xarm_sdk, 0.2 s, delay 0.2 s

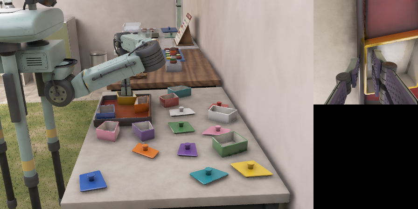R 427 334 879, 0 0 -100, 5 -100 0, 20. Base. Camera 635 -1287 1409, -4 94 -35, 100 3 -4
arm.set_servo_cartesian([426.5, 334.5, 878.8, 179.8, 0.1, 3.0])
arm.set_gripper_position(142)
base.move(0.0, 0.0, 0.0)

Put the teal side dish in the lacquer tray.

arm.set_servo_cartesian([448.7, 338.1, 912.5, 179.9, 0.0, 5.0])
arm.set_gripper_position(198)
